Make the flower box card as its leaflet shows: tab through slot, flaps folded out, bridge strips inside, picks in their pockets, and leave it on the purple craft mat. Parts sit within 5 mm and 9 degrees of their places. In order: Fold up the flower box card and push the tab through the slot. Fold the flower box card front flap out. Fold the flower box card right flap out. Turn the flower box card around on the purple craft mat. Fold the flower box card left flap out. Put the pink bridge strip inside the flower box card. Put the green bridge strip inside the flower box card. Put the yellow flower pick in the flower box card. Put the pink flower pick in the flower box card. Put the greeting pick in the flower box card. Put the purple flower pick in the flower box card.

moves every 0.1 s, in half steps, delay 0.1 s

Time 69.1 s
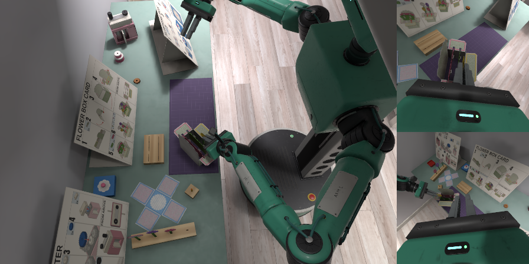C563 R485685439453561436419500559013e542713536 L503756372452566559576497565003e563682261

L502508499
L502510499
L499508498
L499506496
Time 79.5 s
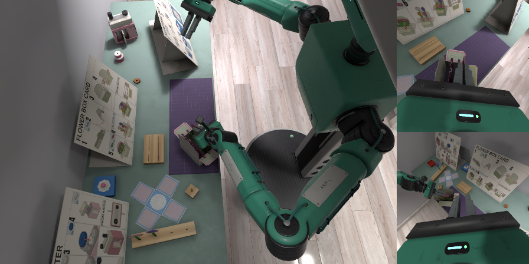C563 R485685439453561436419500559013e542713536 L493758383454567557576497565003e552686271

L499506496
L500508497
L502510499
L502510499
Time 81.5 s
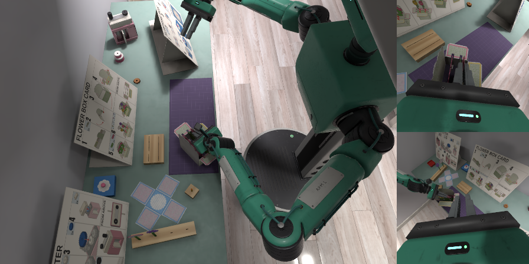C563 R485685439453561436419500559013e542713536 L492766382455567559576493565003e551692271

hold
hold
hold
hold
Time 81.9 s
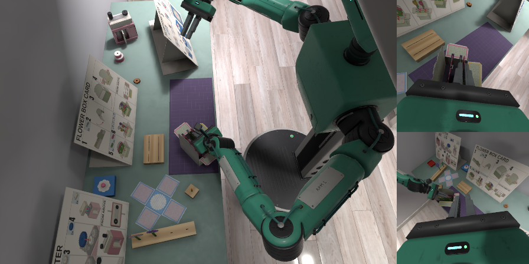C563 R485685439453561436419500559013e542713536 L492766382455567559576493565003e551692271

hold
hold
hold
hold
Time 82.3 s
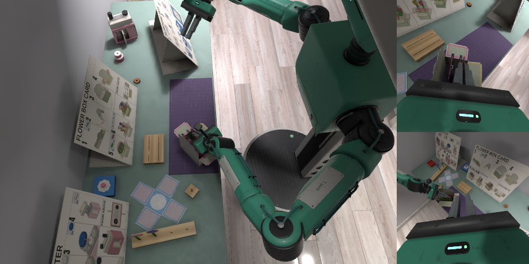C563 R485685439453561436419500559013e542713536 L492766382455567559576493565003e551692271

hold
hold
hold
hold
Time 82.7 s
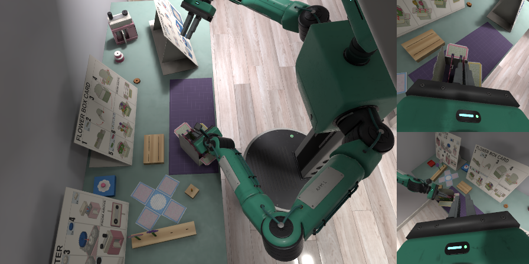C563 R485685439453561436419500559013e542713536 L492766382455567559576493565003e551692271

hold
hold
hold
hold
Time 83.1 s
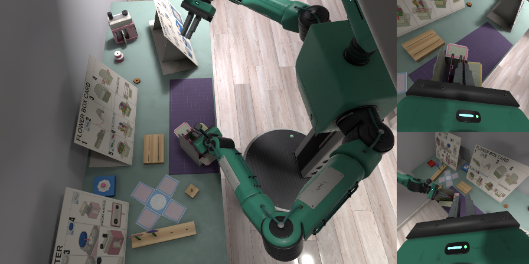C563 R485685439453561436419500559013e542713536 L492766382455567559576493565003e551692271

hold
hold
hold
hold
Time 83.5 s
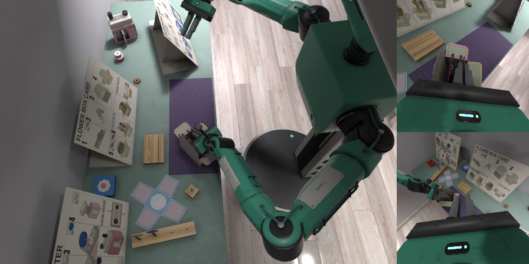C563 R485685439453561436419500559013e542713536 L492766382455567559576493565003e551692271

hold
hold
hold
hold
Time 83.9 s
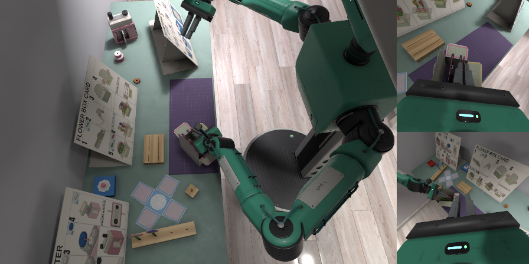C563 R485685439453561436419500559013e542713536 L492766382455567559576493565003e551692271

hold
hold
hold
hold
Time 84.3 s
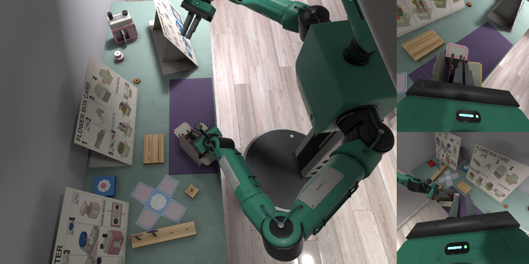C563 R485685439453561436419500559013e542713536 L492766382455567559576493565003e551692271

hold
hold
hold
hold
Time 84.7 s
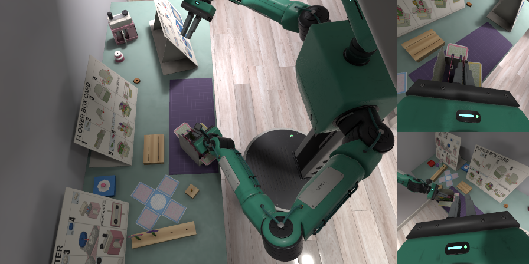C563 R485685439453561436419500559013e542713536 L492766382455567559576493565003e551692271

hold
hold
L503498497502500499514
hold
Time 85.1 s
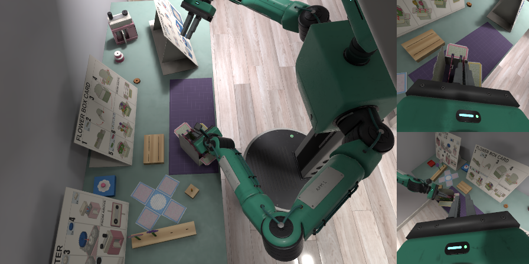C563 R485685439453561436419500559013e542713536 L492766382455567559576493565003e551692271

hold
L503498500
L508490494
L518474480
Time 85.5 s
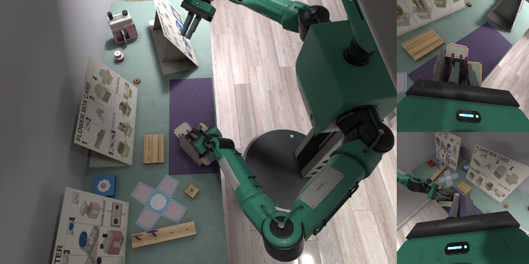C563 R485685439453561436419500559013e542713536 L492766382456567560576492565017e551692271

L520454465498498501500
L514432457498494501500
L497428446498484501500
L480440428498472501500
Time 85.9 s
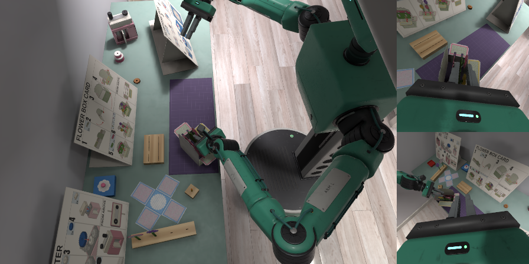C563 R485685438453561436419500559013e542713536 L495758376454567558575493566017e557684266

L468458415498466501500
L458470402497464503500
L455482395497466503500
L453492393497468503500
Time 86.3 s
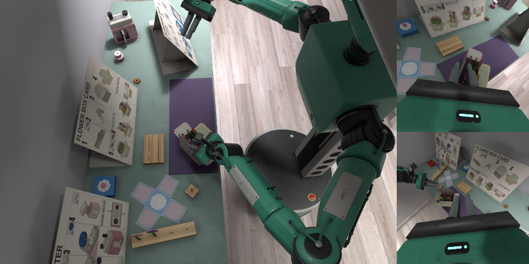C563 R485685439453561436419500559013e542713536 L488748359442567546558495581017e567681258

L453498396497470503500
L452504397497470503500
L452508397497470503507
L450512399497472503500
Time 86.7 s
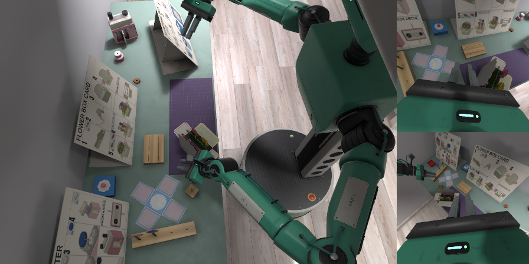C563 R485685438453561436419500559013e542713536 L479748340433567532542497591017e574682253

L450514399497472500500
L450516399497472500500
L450520399496470501500
L451524400497470503500
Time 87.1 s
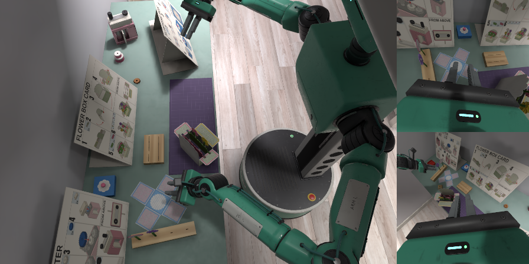C563 R485685438453561436419500559013e542713536 L467751316428568515520500598024e576685252

L451526403497468503500
L450528404496466501500
L449532410496466501500
L448540418497470500500
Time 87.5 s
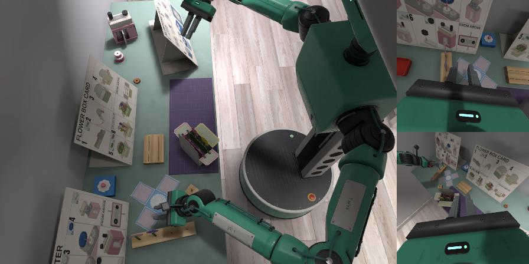C563 R485685438453562436419500559013e542713536 L456757295426567497497502600024e573689253

L460534442497478500500
L481516474
hold
hold
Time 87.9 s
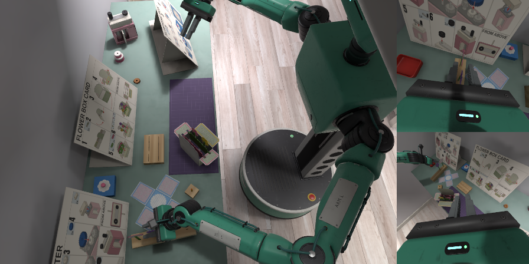C563 R485685438453562436419500559013e542713536 L448764283428567484482504598024e568693256

hold
hold
hold
L501498502
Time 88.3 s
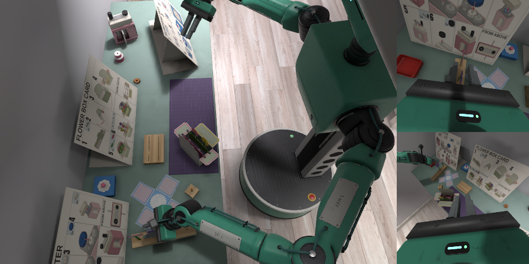C563 R485685438453561436419500559013e542713536 L448764283428567484482504598024e568693256

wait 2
L501498502
hold
L500500500
L490508498500498500500
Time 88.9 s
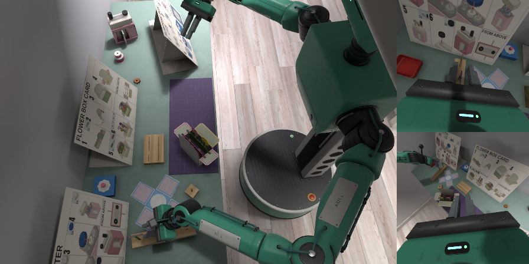C563 R485685438453562436419500559013e542713536 L448764283428567484482504598024e567693256

L479520497500496500500
L472524494
L472524494
L476522493e472506523
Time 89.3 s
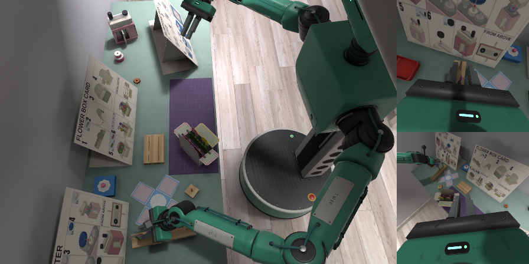C563 R485685438453562436419500559013e542713536 L443768282428567482480504598024e564695259

L478520495e472508523
L487510497
L497504500
hold
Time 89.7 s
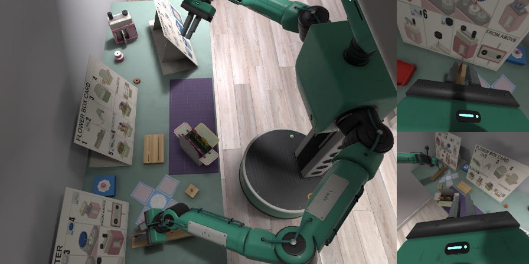C563 R485685438453561436419500559013e542713536 L439772282428567482480504598024e559696262

L504498499500500500476
hold
hold
hold
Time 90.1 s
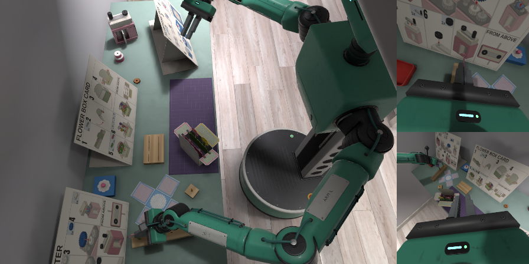C563 R485685438453561436419500559013e542713536 L439772281428567482480504598000e560696262

L501488502
L501470502
L504450507500502500500
L512438518500506500500
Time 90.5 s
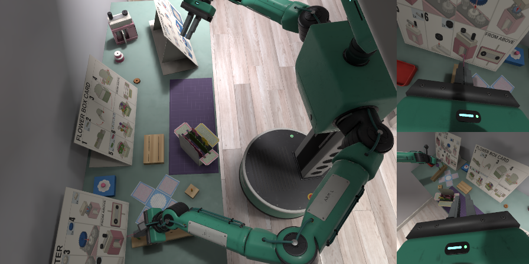C563 R485685438453562436419500559013e542713536 L439768282428567482480504598000e560695262

L525434537500514500500
L537432555501526502500
L546434568501532502500
L551436577501534502500
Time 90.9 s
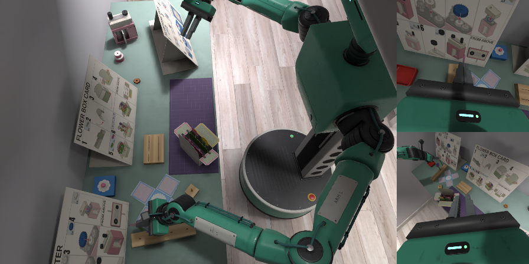C563 R485685438453561436419500559013e542713536 L444755290426567492493504600000e565689258

L555440582500532500500
L557442582502528499500e527464488
L557446585502526499500
L557448585503526500500
